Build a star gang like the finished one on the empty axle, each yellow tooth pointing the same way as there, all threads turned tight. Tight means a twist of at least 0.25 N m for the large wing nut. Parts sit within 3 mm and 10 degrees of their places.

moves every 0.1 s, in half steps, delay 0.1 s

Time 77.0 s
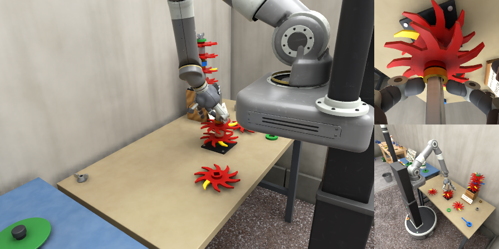C523 R528617527541587529448495586030t500470658i530596676m500524660r470594676e499468465

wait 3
Rt500506498m500492497
R500500500t500499500m500499500
R500496500t500498500m500501500
R500492500t500497500m500503500
R500484500t500495500i500504498m500506500r500504498
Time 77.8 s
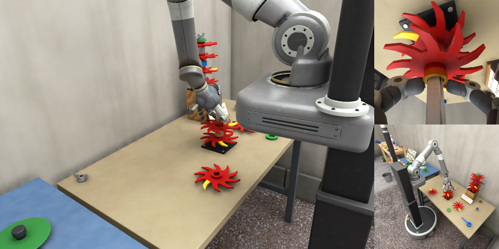C523 R528617527541587529448495585031t500470658i530595676m500524660r470594676e499468465

R500474500t500491504i500517491m500514507r500515492e522472498
R500452500t500488510i500517491m500514510r500522488
R498432499t500491509i500516490r500520488
R499414497t500495505i500511491m500504503r500513491
R498402499t500498502i500509493r500509493
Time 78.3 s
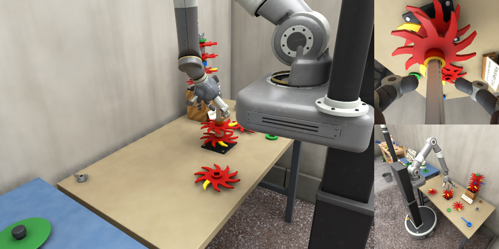C523 R527604527540587529448495585060t500457667i530614666m500541670r470617664e510454461

R500398500t500499501i500509493r500506495
R505398503498498499500t500501499i500506495
R511398508498496499500r500501499
R520404518i500502498r500503497
R539422532501496498500t500500499r500503497
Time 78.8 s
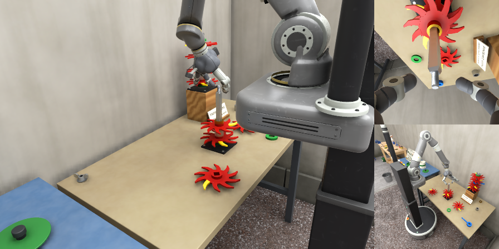C523 R529576528539587530446495584061t500457668i530623659m500541670r470622659e530437450

R559444547501496498500
R574472557501496498500r500503497
R580496563501494498500i500503497
R581514561501494498500
R579522560500494500500
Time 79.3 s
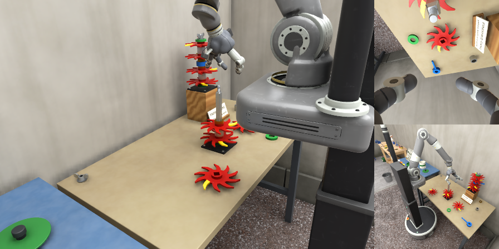C523 R547566542538587532442495581061t500457667i530623659m500541670r470622659e538436455

R580526558500494500500
R581528561502492501500
R580532558502492501500
R578532557503492499500
R575534558503492499500
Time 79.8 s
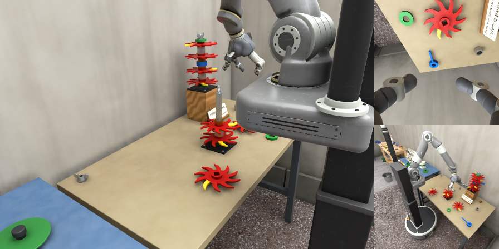C523 R569574559536587534437496578061t500457667i530622659m500541670r470622659e541442471

R575534558502492501500
R578534557502494501500
R578536557502494501500
R574538557502492501500
R574542557502492501500
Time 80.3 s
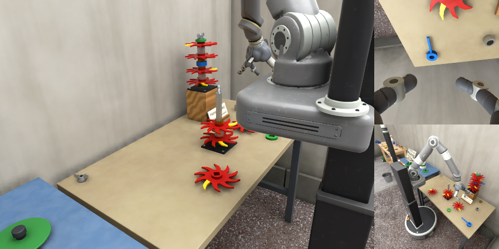C523 R591584575534587537432495573061t500457667i530622659m500541670r470622659e553451488

R572548556502492501500
R569552553502492501500
R564560550502494501500
R557570546502494501500
R546580541502494501500
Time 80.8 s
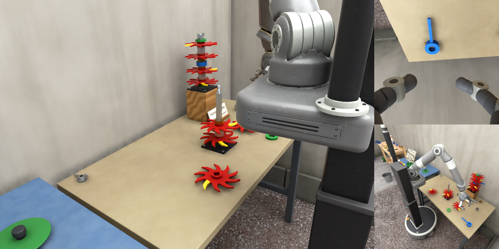C523 R611599590531587539428495569061t500457667i530622659m500541670r470622659e570467503

R539586534503494499500
R529590527
R521590520502496501500
R513580514
R509566509
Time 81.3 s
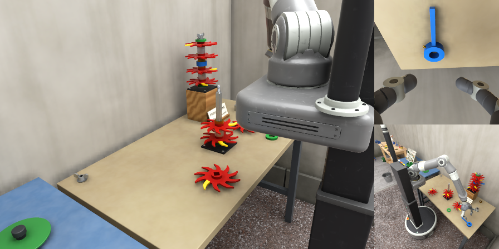C523 R620623598529587540425495566061t500457667i530622659m500541670r470622659e576487514

R503544506
R500526504
R499512502
hold
hold
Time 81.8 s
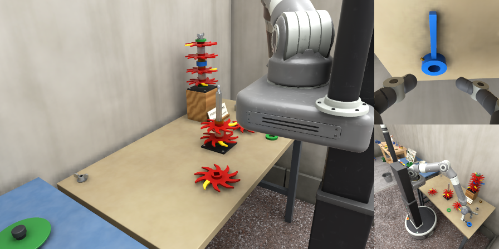C523 R621632600529587541425494566061t500457667i530622659m500541670r470622659e576494516

hold
R504508505
R510520512
R516532517
R518538521
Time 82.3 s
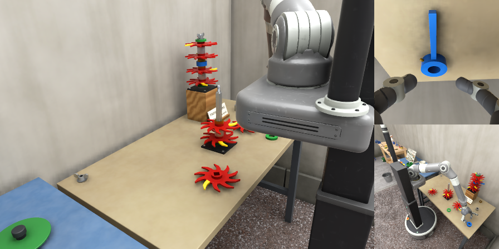C523 R623635601529587541425495566061t500457667i530622659m500541670r470622659e579499517

R517538518
R515532515
R510522512
R508514506501502498500
hold
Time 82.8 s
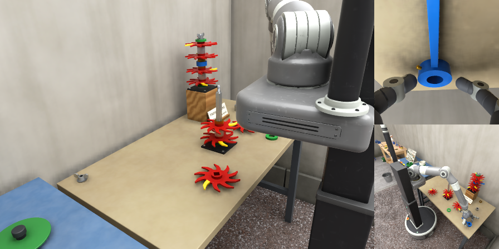C523 R627643606529587541425495566061t500457667i530622659m500541670r470622659e583508519

hold
R500498500
hold
R500502500t500502498i500502498m500496494r500503497
R500510500t500505493m500495493
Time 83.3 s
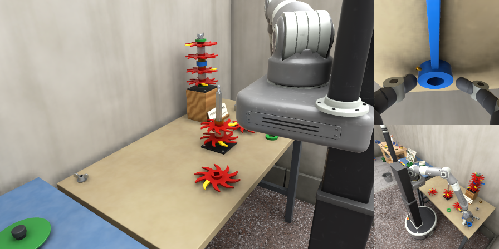C523 R627644606530586541425495566060t500457667i530622659m500541669r470622659e582509519

R501516498t500505493m500495493
R501514498t500501499i500503497m500496495r500503497
R498506499t500500504i500503497m500496500
Rt500507503i500499500m500486498r500499500
Rt500515499i500496503m500478494r500496503
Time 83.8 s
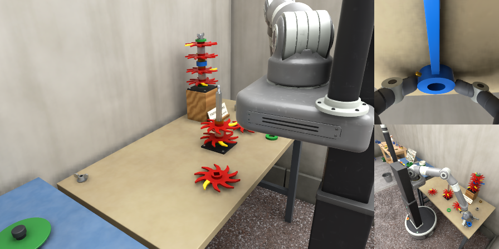C523 R627646606530586541425495566053t500460664i530621661m500535662r470621661e582511519

Rt500518496i500494505m500477491r500494505
Rt500518493i500494504m500477488r500495504
Rt500518492i500494504r500496503
Ri500494504m500478490
Ri500492505m500479491r500497502
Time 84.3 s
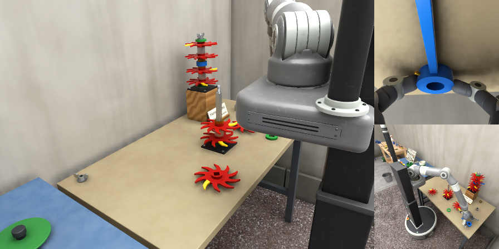C523 R627646606530586541425495566048t500461665i530615665m500532661r470611668e582510519

hold
hold
Ri500492505r500499501
R504500497
R504498497
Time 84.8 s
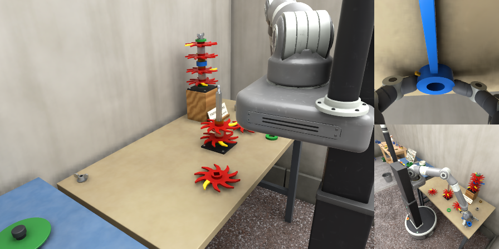C523 R626646606529586541425493566049t500461663i530613666m500533661r470609670e583510519

R504494497i500492505
R501484498
R498472499i500492505
R497450501t500518493i500492505m500479492
R497426501i500492505
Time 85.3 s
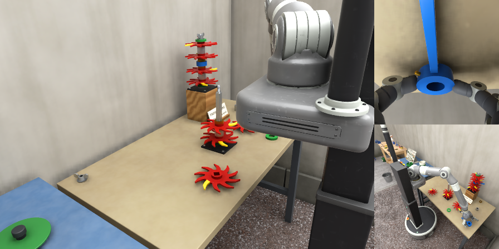C523 R627642606530586541425494566049t500461664i530605671m500533661r470606672e582505518

R494406494500506500500
R490398490499514502500
R480396487497518501500
R473398483498522499500
R464404474500526500500e453430473
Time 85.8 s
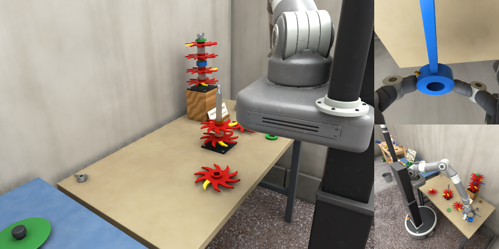C523 R624616603534586538433494574049t500461663i530598676m500533661r470606672e575483512

R454412467499530502500
R445424459497532501500
R436434455498532499500
R430444449498534499500
R429450446498536499500
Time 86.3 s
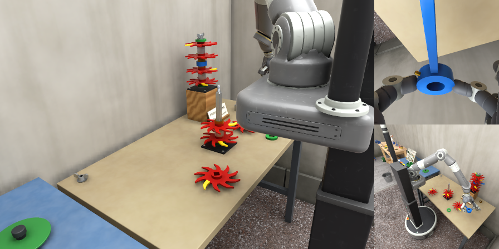C523 R610595592543586527456494590049t500461663i530598676m500533661r470606672e558468503

R428458444498536499500
R425462444497538501500
R424466444497538501500
R425466442500538500500
R425468442498538499500
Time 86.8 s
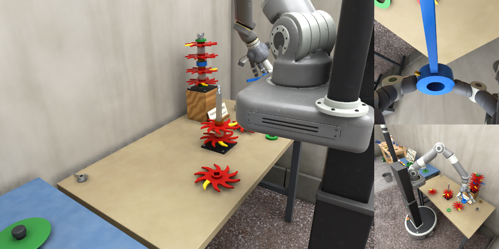C523 R590585576549586511489494599049t500461663i530598676m500533661r470606672e542461493

R425468442497538501500
R424470444497538501500e473486474
R425468442498538499500
R423470441500536500500t500518492i500500499m500480493
R421472440499534502500
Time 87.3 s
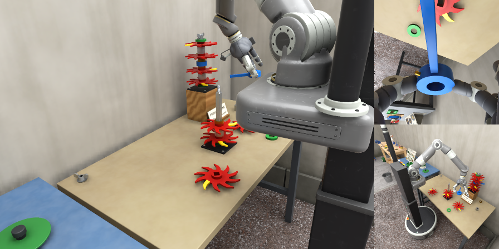C523 R569576560550586493524494597049t500461663i530598676m500533661r470606672e533456485

R421474440497534501500i500499500
R422476438497532501500t500518493i500497501m500479493
R419482439497530501500
R420484437499528502500
R422490438499524502500
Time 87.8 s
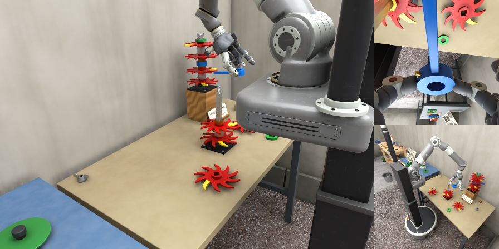C523 R548570543545586478552494585049t500462663i530595676m500534662r470606672e526453477

R424496439497520501500
R434502449498516499500
R446506460500510500500
R465506472499504502500
R480504482
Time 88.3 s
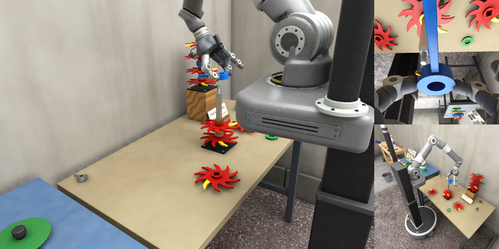C523 R530571529542586472563494577049t500462663i530595676m500534662r470606672e521452471

R491502491
hold
hold
hold
R503500499509504509500
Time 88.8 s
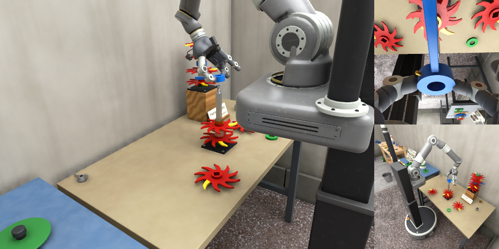C523 R528571527542586472564495577049t500462663i530595676m500534662r470606672e521452471

R504504497515506515500
R505508496510504510500
R501514498
R497522501502500501500
R500524500
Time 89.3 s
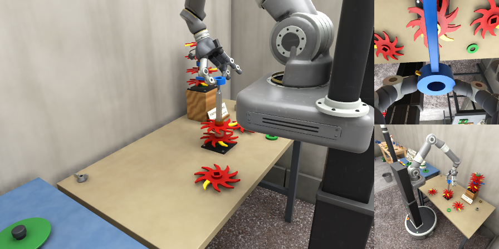C523 R529576527535591477566494575049t500462663i530595676m500534662r470606672e524449469

R503526499
R500526500
R499522502
R498518499
R500516500
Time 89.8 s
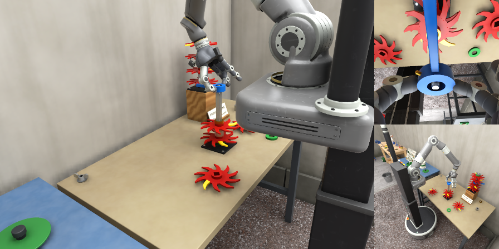C523 R529583527535591477566494574049t500462663i530595676m500534662r470606672e521453472

R500516500
R500516500
R500516500
R500522500498500499500
R498532499497500496500
